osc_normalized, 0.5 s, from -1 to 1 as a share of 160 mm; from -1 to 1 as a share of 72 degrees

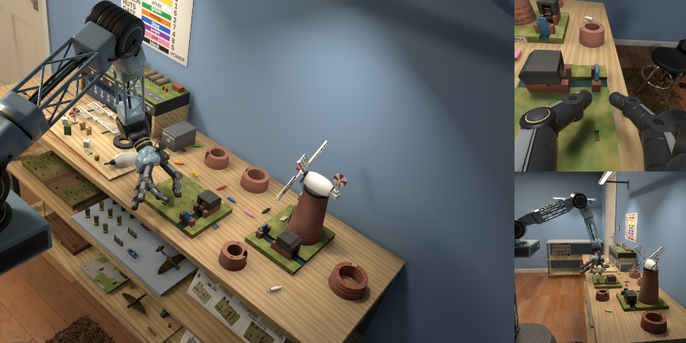R 646 -36 83, -13 -86 -49, -99 12 5, 23, tips 0 -24 178, 30 123 159, 0 23 180, -30 122 160. Base. Camera -250 -865 1106, 70 41 -58, 60 -78 18

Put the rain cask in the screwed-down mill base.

[0.000, 0.000, 0.000, 0.000, 0.000, 0.000, -1.00, 0.000, -0.325, -0.038, 0.000, -0.152, 0.084, 0.000, 0.321, -0.029, 0.000, -0.150, 0.086, 0.000, 0.000, 0.000]
